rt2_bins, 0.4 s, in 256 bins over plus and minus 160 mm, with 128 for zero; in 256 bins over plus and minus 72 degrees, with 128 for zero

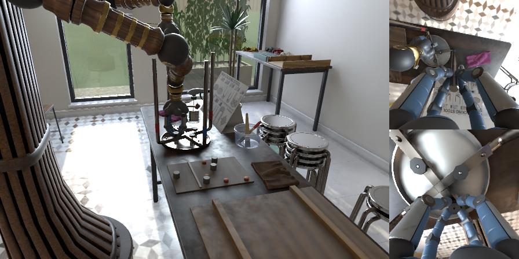R 572 139 70, 0 0 -100, -88 -47 0, 25, tips 0 -21 179, 22 0 179, 1 24 179, -23 0 179. L 571 314 423, 0 0 -100, -82 57 0, 14, tips 0 16 179, 17 0 179, 0 -17 180, -17 0 179. Base. Camera 301 -1199 685, 24 88 -40, 96 -26 1

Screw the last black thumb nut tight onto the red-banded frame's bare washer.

0 128 128 128 128 128 54 243 128 132 125 121 129 124 127 121 124 136 128 124 128 128 128 128 128 128 255 128 128 127 128 128 128 128 128 128 128 128 128 128 128 128
